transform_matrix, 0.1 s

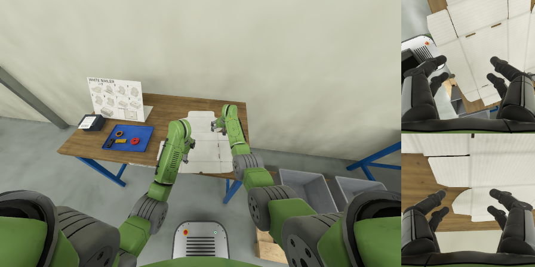R 718 -135 67, 35 7 -93, -2 100 7, 79, tips 18 -48 146, 18 47 146, -18 47 146, -18 -48 147. L 488 75 128, 16 -3 -99, 93 -34 16, 79, tips 18 48 147, 18 -47 147, -18 -47 147, -18 47 147. Base. Head 0 52. Camera 109 0 788, 61 0 -79, 0 -100 0
right matrix: -0.935 -0.018 0.354 0.718 0.006 0.998 0.068 -0.135 -0.355 0.066 -0.933 0.067; gripper: 0.079; thumb: 0.018 -0.048 0.146; index: 0.018 0.047 0.146; middle: -0.018 0.047 0.146; ring: -0.018 -0.048 0.147
left matrix: 0.342 0.926 0.161 0.488 0.939 -0.341 -0.032 0.075 0.025 0.162 -0.987 0.128; gripper: 0.079; thumb: 0.018 0.048 0.147; index: 0.018 -0.047 0.147; middle: -0.018 -0.047 0.147; ring: -0.018 0.047 0.147
base: 0.000 0.000 0.000
head: 0.000 0.907

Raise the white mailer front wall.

right matrix: -0.914 -0.022 0.406 0.755 0.009 0.997 0.075 -0.122 -0.407 0.073 -0.911 0.055; ring: -0.018 -0.048 0.146
left matrix: 0.186 0.965 0.185 0.512 0.983 -0.182 -0.039 0.078 -0.004 0.188 -0.982 0.122; index: 0.018 -0.048 0.146; middle: -0.018 -0.048 0.146; ring: -0.018 0.048 0.146
